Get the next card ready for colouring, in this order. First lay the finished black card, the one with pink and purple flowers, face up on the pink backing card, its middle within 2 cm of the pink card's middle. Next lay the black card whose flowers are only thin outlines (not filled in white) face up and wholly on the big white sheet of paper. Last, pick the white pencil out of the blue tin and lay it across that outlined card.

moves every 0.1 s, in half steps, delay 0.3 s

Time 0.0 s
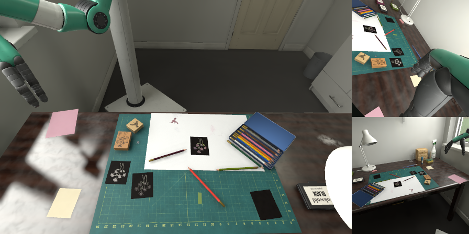C550 R394583351500600500572500431119t521486652i530630654m506630655

hold
Rt509505502i500504498m500501500
Rt546532501i502518492m500511498
Rt571569484i504529484m500528494
Rt560598459i506534476m500542485
Rt512604443i506531473m501543476
Rt479575455i504520481m501523484
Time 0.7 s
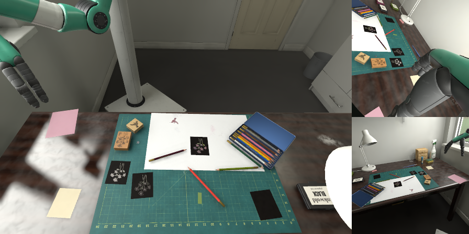C550 R394583351500600500572500431115t553505655i531642648m506638654

Rm500512488
Rt486511495i500502497m500506493
Rt493504499i500501498m500505495
R507504501500498500500t499500500
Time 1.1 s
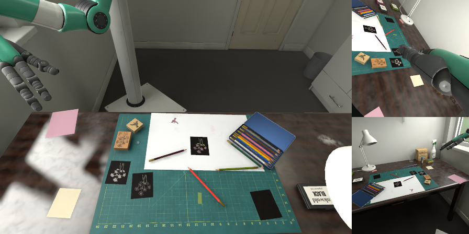C550 R395583351500600500572500431038t584621594i537676622m506684632

R520508498501496502500t499500500
R537516497504492502500t499501500
R553522495504488502500
R570532495505484504500
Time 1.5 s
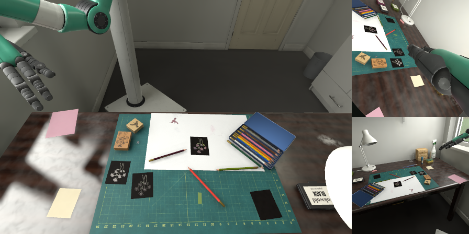C550 R396584351500600500573500432036t574627592i538677620m506690626

R586540493507480505500t497501500
R596542491507478505500t501500500
R599542492506478506500t500500499
R597542493505478504500t499500500
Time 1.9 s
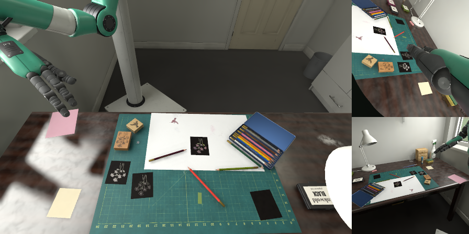C550 R409590350496600504579505440035t573628592i538677620m506689626

R598544495505478504500t500500499
R597544493506480506500t498501500
R599544492506478506500t498501500
R597542493503478505500
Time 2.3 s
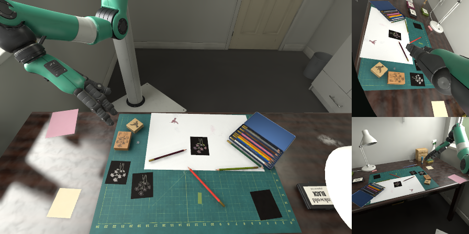C550 R430600348491599508588512454036t575627592i538677620m506689626

R598542495503478505500
R597544493503478505500t499500500
R597544493504478507500
R600542494501478506500
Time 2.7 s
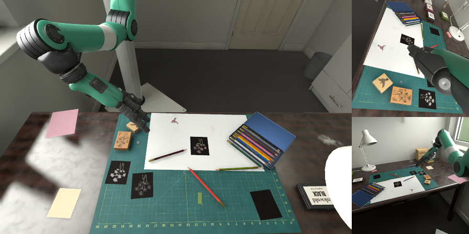C550 R452610346484598510594519470035t573628592i538677619m506689626

R600542494501478506500
R594542495501480506500
R588540494501480506500
R569530495500484504500
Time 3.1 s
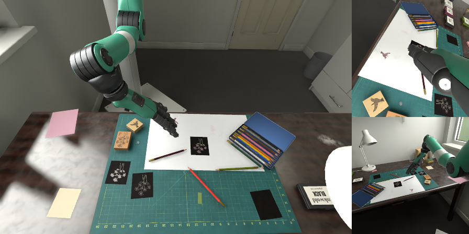C550 R474620345476597509596525488035t572628592i538677619m506689626

R545518498498490501500
R529512498499494498500
R522508499500494500500
R516506500
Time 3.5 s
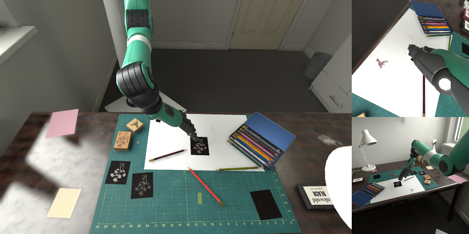C550 R491627343469595507595531501035t572628592i538677619m506689626

hold
hold
R497502499
R497512499
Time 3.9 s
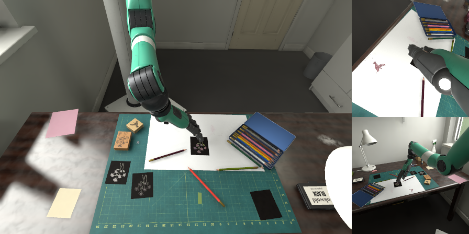C550 R495629343469595506595531504035t572628592i538677619m506689626

R499524498
R498530497
R498530497
R496530498
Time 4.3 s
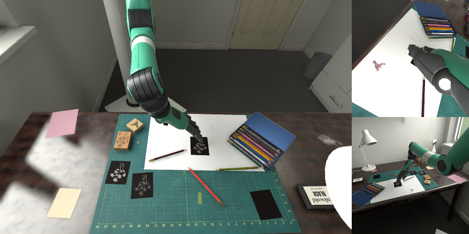C550 R495631343469595506595531504035t572628592i538677619m506689626

R497526499
R499514498
hold
hold
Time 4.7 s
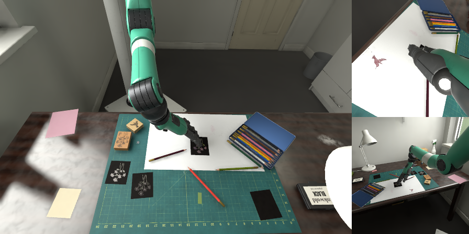C550 R494638342469595506595531504035t572628592i538677619m507690625

Rm498498502
R501504506m497498503
R501500522
R500496541m498498503
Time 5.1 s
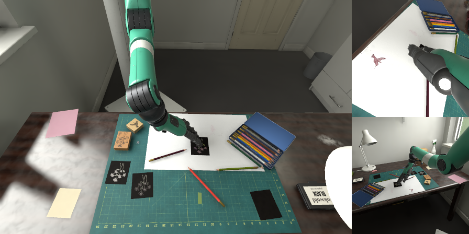C550 R494638342471596506596529504035t572628592i538677619m508691624

R500498557m500498502
R499500567m501498502
R499502572m502499501
R499502572m502498502
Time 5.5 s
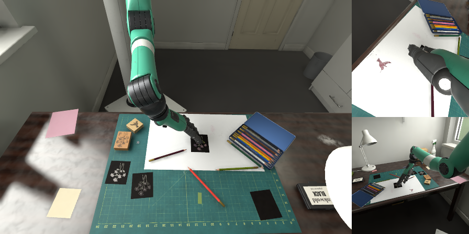C550 R494638348471595505596529504035t572628592i538677619m504690626

R501502571
R501502571m502498502
R500502569
R500502564m502499501
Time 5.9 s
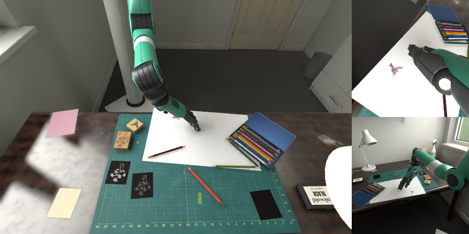C550 R494638363470595505595530504035t572628592i538677619m505689626

R500502548
R500498532
R501482518
R507468508
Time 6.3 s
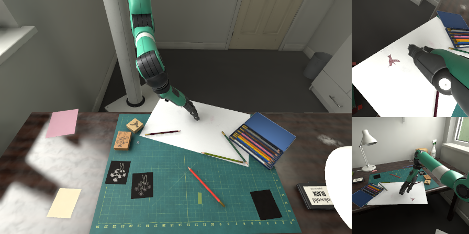C550 R495638377470595505595530504035t572628592i538677619m506689626

R526462501m500501500
R545466502m499501499
R545476502
R532486500
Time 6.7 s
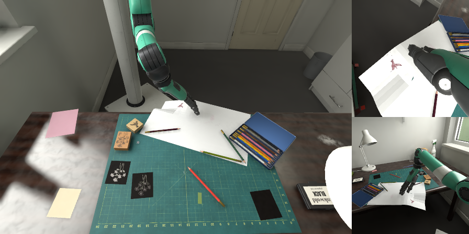C550 R496633380469595506595531504034t572628592i538677619m507688627

R516492500
R505498502
hold
R500500500
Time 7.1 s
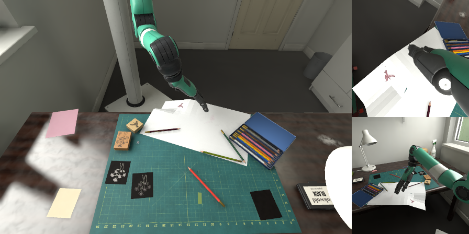C550 R504628380469595506595531504035t572628592i538677619m506689626

R497500499
R482502501500506500500
R463504503500512500500
R438506505500518500500
R420506509500524500500
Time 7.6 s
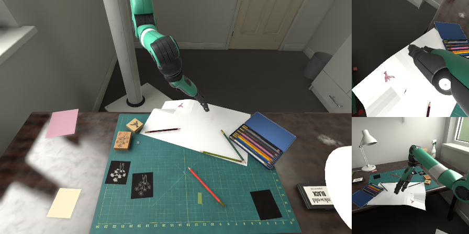C550 R504628380469595506595531504035t572628592i538677619m506689626

R409508510500528500500
R405508508501530502500
R411508509501528502500
R423508509499524503500
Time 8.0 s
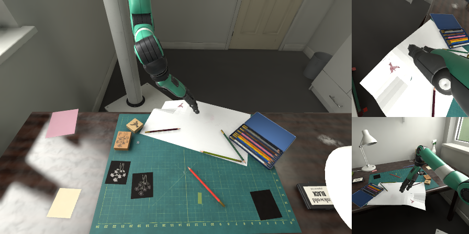C550 R492629382471595510595530491035t572628592i538677619m506689626

R443504505500516504500
R465502504500510504500
R485502502
R496500500
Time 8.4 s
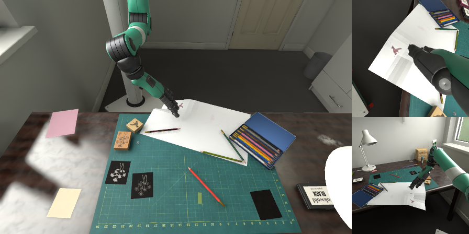C550 R473631384474595516591529471035t572628592i538677619m506689626

R499500498500500500500
hold
hold
R500512500
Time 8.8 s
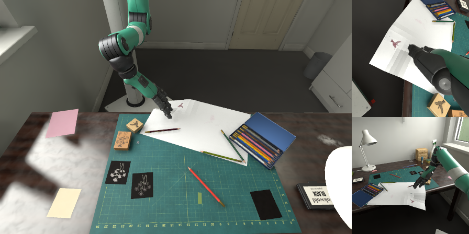C550 R468632385474595518589531467035t572628592i538677619m506689626

R500524500
R500528500
R501526497
R498516480500496500500
